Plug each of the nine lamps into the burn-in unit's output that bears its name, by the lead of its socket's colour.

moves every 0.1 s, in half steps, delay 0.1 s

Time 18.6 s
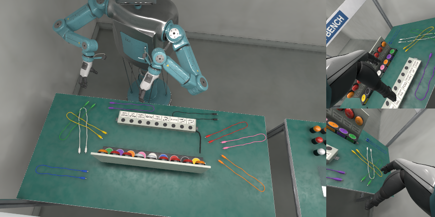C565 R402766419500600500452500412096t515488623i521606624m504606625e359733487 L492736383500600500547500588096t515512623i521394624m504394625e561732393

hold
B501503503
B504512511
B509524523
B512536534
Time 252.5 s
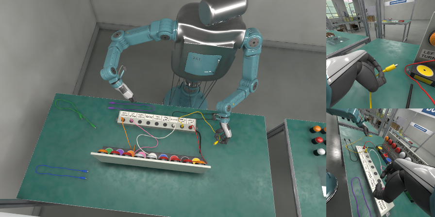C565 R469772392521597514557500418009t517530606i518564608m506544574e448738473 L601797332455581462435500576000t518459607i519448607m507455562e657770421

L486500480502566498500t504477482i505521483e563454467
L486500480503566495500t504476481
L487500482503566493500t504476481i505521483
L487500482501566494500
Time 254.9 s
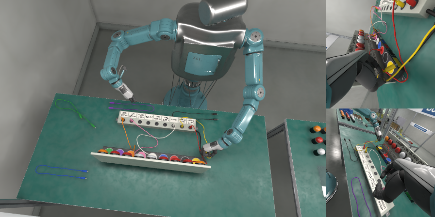C565 R469772392521597514557500418009t517530606i518564608m506544574e448738473 L580794306493579439600506496000t518459607i519448608m507455563e646744390

L471486487434506507500t502486491i503513492
L467486485442502506500t502487492i503511493
L454490481458500505500t502485490i503513491
L450500482476500504500t502487492i503511493
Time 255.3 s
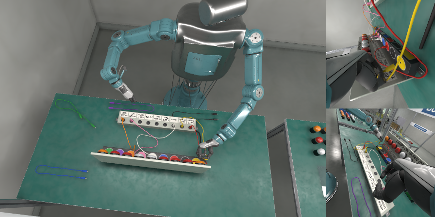C565 R469772392521597514557500418009t517530606i518564608m506544574e448738473 L573790301488549414599507490000t518459607i519448608m507455563e644751395

L465516488490500502500
L485524494
hold
L500506500
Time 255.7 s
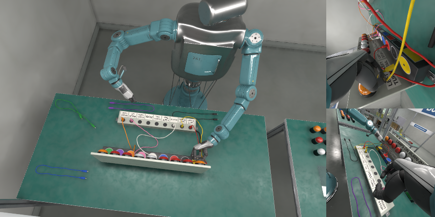C565 R469772392521597514557500418009t517530606i518564608m506544574e448738473 L568793300488545412599507490000t518459607i519448608m507455563e637753395

hold
hold
L498502498
L498506498
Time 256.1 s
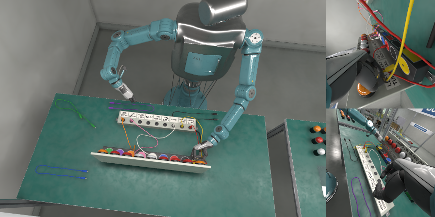C565 R469772392521597514557500418009t517530606i518564608m506544574e448738473 L568794300488545412599507490000t518459607i519448608m507455563e636753396

L498506500
hold
hold
hold
hold
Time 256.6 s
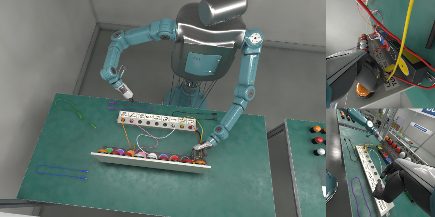C565 R469772392521597514557500418009t517530606i518564608m506544574e448738473 L568794300488545412599507490000t518459607i519448608m507455563e636753396

L501504496496500501500
L503508493490500502500
L501510494488500500500
L503510493488500500500
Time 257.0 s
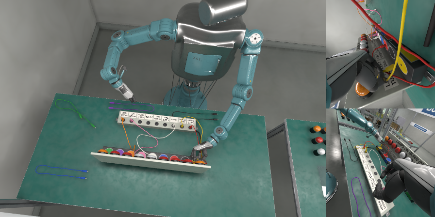C565 R469772392521597514557500418009t517530606i518564608m506544574e448738473 L568795299488540409599507490000t518459607i519448608m507455563e632756398

L501510496492500501500
L500514500
L500510500
L500510500
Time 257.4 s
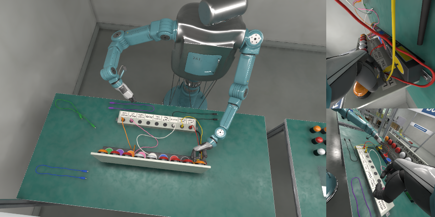C565 R469772392521597514557500418009t517530606i518564608m506544574e448738473 L568797298487537408599507489000t518459607i519448608m507455563e628757399

L503512504
L502514510t501489493i502510494
L502518510t501492495i502507496m500500501
L501518506t501495497i501505498m500501503
